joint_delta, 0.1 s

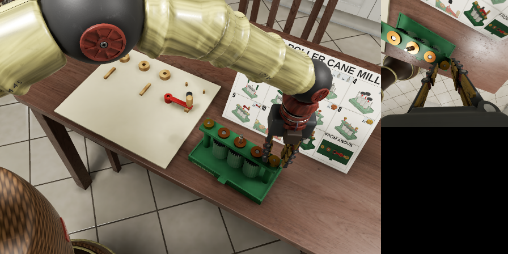R joints 7 41 24 63 0 52 113, 748 -89 164, 0 0 -100, 87 -50 0, 36. Torso joints 261. Camera 356 -373 898, 26 51 -82, 90 -44 1

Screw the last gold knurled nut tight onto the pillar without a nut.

R500500500500500499223500
